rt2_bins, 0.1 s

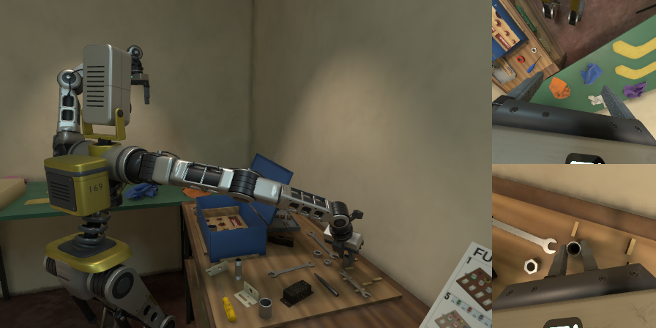R 320 -790 46, 48 -14 -87, -27 -96 0, 26. L 360 183 536, 0 0 -100, 0 100 0, 110. Base. Camera -601 -870 549, 87 44 -22, 45 -89 2

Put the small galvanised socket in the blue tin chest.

0 126 132 138 128 130 133 254 128 128 128 128 128 128 0 128 128 128
